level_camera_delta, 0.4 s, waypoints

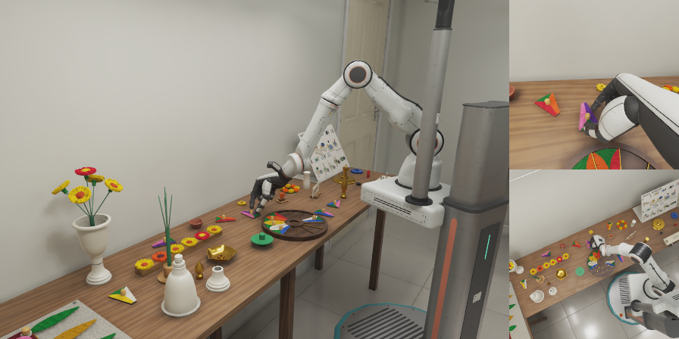R 8 640 1565, -40 90 -20, -42 2 91, 19, tips 22 38 177, 21 95 179, 9 62 105, -14 57 94, -30 55 84. Base. Camera 681, 0 29 96, 100 -1 0

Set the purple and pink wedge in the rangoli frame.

R490509501500500500487t500508500i501488500m500500500r500501499l500500500
